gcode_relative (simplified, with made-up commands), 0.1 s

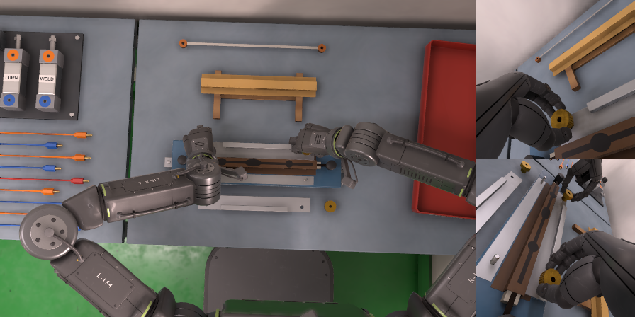R 454 -42 69, 0 -2 -100, 22 97 -2, 19, tips 17 23 104, 20 54 105, 5 56 105, -8 36 47, -18 35 43. L 455 188 70, -1 0 -100, -98 -21 1, 20, tips 13 -23 104, 20 -56 105, 5 -56 105, -8 -36 47, -18 -35 43. Base. Camera 301 108 1240, 11 1 -99, 3 -100 0

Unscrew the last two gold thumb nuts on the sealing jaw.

T1 G91 G1 X-0.7 Y0.0 Z0.0 A0.0 B-0.2 C12.7 S4.7
T1 M100 (index) 0.0 1.2 0.0
T2 G91 G1 X0.2 Y-1.3 Z-0.3 A-0.2 B0.4 C0.3 S5.0
T2 M100 (thumb) -0.1 1.2 0.1
